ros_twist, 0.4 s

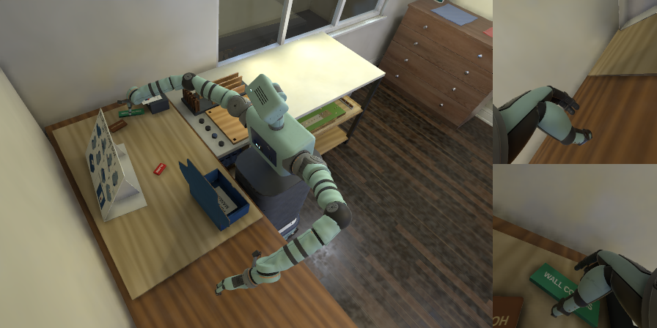R 488 -749 851, 26 -9 -96, -32 -95 0, 48, tips 13 -2 105, 13 80 106, 5 37 62. L 599 397 931, 20 -7 -98, -92 34 -21, 40, tips 13 -13 105, 18 -66 105, 4 -65 105. Base. Camera 791 614 2050, -42 -45 -79, -80 59 9

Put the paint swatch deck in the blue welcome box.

right_twist: {linear: {x: -0.013, y: 0.005, z: -0.059}, angular: {x: 0.00, y: 0.00, z: 0.00}}
right_gripper: {position: 0.044}
right_thumb: {thumb_x: 0.000, thumb_y: 0.006, thumb_z: 0.001}
right_index: {index_x: 0.000, index_y: -0.005, index_z: 0.001}
right_middle: {middle_x: 0.000, middle_y: 0.003, middle_z: 0.001}
left_twist: {linear: {x: 0.000, y: 0.000, z: 0.000}, angular: {x: 0.00, y: 0.00, z: 0.00}}
left_gripper: {position: 0.040}
left_thumb: {thumb_x: 0.000, thumb_y: 0.000, thumb_z: 0.000}
left_index: {index_x: 0.000, index_y: 0.000, index_z: 0.000}
left_middle: {middle_x: 0.000, middle_y: 0.000, middle_z: 0.000}
cmd_vel: {linear: {x: 0.000, y: 0.000}, angular: {z: 0.000}}
